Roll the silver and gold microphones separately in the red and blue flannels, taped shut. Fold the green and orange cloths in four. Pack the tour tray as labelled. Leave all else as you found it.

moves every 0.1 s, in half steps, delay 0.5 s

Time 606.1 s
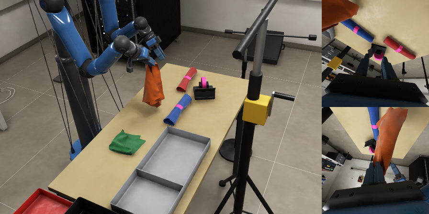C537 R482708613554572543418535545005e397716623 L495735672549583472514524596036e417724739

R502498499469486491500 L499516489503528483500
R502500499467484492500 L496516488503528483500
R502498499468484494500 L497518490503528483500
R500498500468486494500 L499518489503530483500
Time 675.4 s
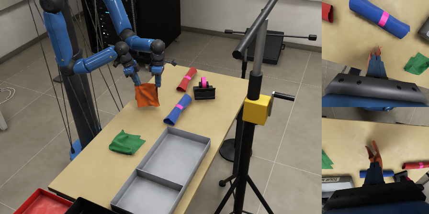C537 R458755639528596498524494597002e365724644 L485756633495600493476492403002e443712702

R507490483496478500500 L507490505497478499500
R508490485496478502500 L507490505496478500500
R508492485498478501500 L507492505496478500500
R508490485497480499500 L507492505497478499500
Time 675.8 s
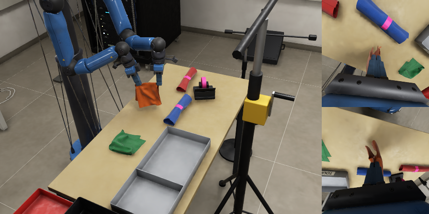C537 R459753636528596501508497600002e368724644 L487754634496599490492490401002e443713703

R509490487496480500500 L508492507497480499500
R507492487496480500500 L505492506497482499500
R507494487497480499500 L505492506497482499500
R510494488497482499500 L504492504497482499500
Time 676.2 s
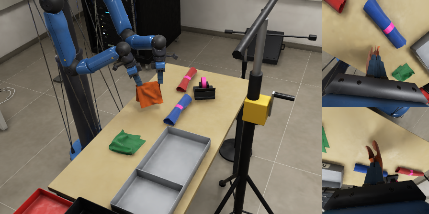C537 R461751632527596503491499600002e371724643 L489752635498599487509487401002e443713704

R511494490497484499500 L504492504496482500500
R510492488497484499500 L503494505496482500500
R510492488497482499500 L504496507497482499500
R509494491495482498500 L504494507496482497500
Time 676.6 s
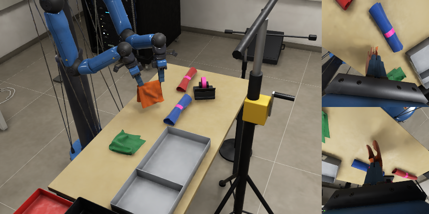C537 R463749629527596505475502597002e374723642 L490750637501599485524485404002e443714706

R509496491495482498500 L503494505496484497500
R511494490496482497500 L503494505496484497500
R511494490496484497500 L503494505496482497500
R511496490495484498500 L503494505495482498500
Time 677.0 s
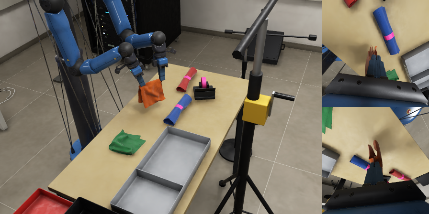C537 R465748626527596507463504593002e378723641 L491749638503598482537482409002e442715708

R511494490495482498500 L502494504495484498500
R511494490496482497500 L502496504496484497500
R513494491496484496500 L502496504497482495500
R513494491496484496500 L502494504496482496500
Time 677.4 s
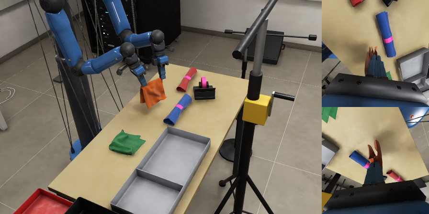C537 R467746624528596508450507586002e380722640 L492747639508598480549479415002e441716710

R513494491496482497500 L500494504496482497500
R513494491496480496500 L500494504496482497500
R515494490496480496500 L501494502496480496500
R515494490496480496500 L502494504495480494500
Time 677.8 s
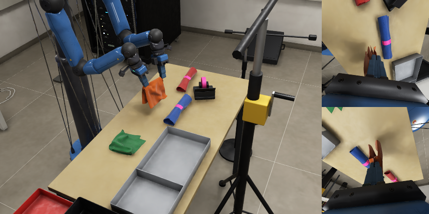C537 R470746622528596508439511579002e383722639 L493746640512597478559475423002e439717711

R516494492496480496500 L502494504497480495500
R516494492497482495500 L499494503497480495500
R515494490497482495500 L499494503496482496500
R513494491496484496500 L500496504496484496500
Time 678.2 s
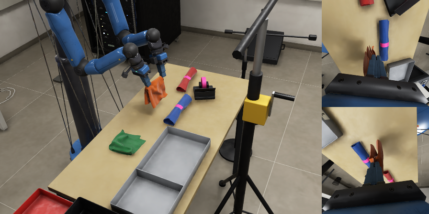C537 R473744620530595509429516569002e386721637 L493745641518596477569471433002e437718713

R511496495496486496500 L501496502498486496500
R509496496498488496500 L501496502498488496500
R507496496499492498500 L501496502498492496500
R504498498499496498500 L498498501499496498500
